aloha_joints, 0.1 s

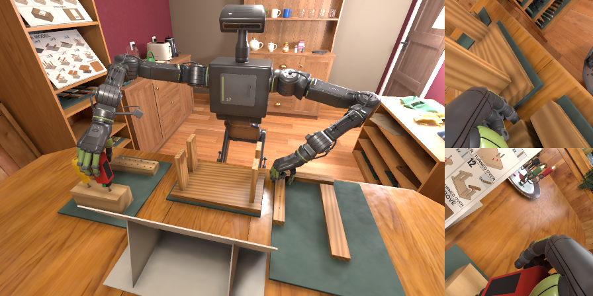R joints 113 51 -116 83 80 -53 25, 619 -346 966, 4 -18 -98, 99 14 2, 60, tips 15 10 125, 21 84 125, 4 86 125, -12 86 122, -27 84 111. L joints 63 75 -81 117 105 -50 -63, 367 236 800, 13 0 -99, 0 100 0, 29, tips 15 -16 125, 15 -77 125, 6 -43 75, -10 -40 66, -21 -39 60. Torso joints 347. Base. Camera 1055 164 1397, -81 -20 -56, -24 97 0
[1.098, 1.305, -1.409, 2.036, 1.831, -0.880, -1.101, 0.31, 0.015, -0.016, 0.125, 0.015, -0.077, 0.125, 0.006, -0.043, 0.075, -0.010, -0.040, 0.066, -0.021, -0.039, 0.060, 1.979, 0.895, -2.026, 1.440, 1.393, -0.925, 0.439, 0.63, 0.015, 0.010, 0.125, 0.021, 0.084, 0.125, 0.004, 0.086, 0.125, -0.012, 0.086, 0.122, -0.027, 0.084, 0.111, 0.347, 0.000, 0.000, 0.000]

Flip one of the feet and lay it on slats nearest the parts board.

[1.099, 1.306, -1.408, 2.034, 1.833, -0.881, -1.102, 0.31, 0.015, -0.016, 0.125, 0.015, -0.078, 0.125, 0.006, -0.043, 0.075, -0.010, -0.040, 0.066, -0.021, -0.039, 0.060, 1.933, 0.902, -2.033, 1.453, 1.347, -0.883, 0.478, 0.57, 0.015, 0.012, 0.124, 0.021, 0.084, 0.125, 0.004, 0.084, 0.125, -0.012, 0.086, 0.122, -0.028, 0.088, 0.109, 0.347, 0.000, 0.000, 0.000]
